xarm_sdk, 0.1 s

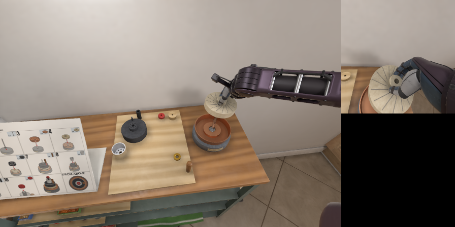R 545 -260 250, 16 22 -96, 80 -60 0, 28, tips 12 17 104, 20 57 106, 4 58 105, -8 36 47, -18 35 43. Base. Camera 131 -14 666, 66 -8 -75, -13 -99 0
arm.set_servo_cartesian([544.8, -259.8, 250.1, -179.9, -16.1, 53.4])
arm.set_gripper_position(291)
arm.move_thumb(12.3, 17.3, 104.3)
arm.move_index(20.1, 56.8, 105.5)
arm.move_middle(3.9, 58.2, 105.5)
arm.move_ring(-8.4, 36.0, 46.6)
arm.move_little(-18.4, 35.4, 42.7)
base.move(0.0, 0.0, 0.0)

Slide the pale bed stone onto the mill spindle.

arm.set_servo_cartesian([544.1, -259.7, 237.3, -179.9, -16.2, 53.3])
arm.set_gripper_position(133)
arm.move_thumb(16.3, 53.3, 88.3)
arm.move_index(17.1, 36.8, 97.5)
arm.move_middle(4.5, 37.6, 96.0)
arm.move_ring(-8.5, 36.2, 46.3)
arm.move_little(-18.1, 35.4, 42.7)
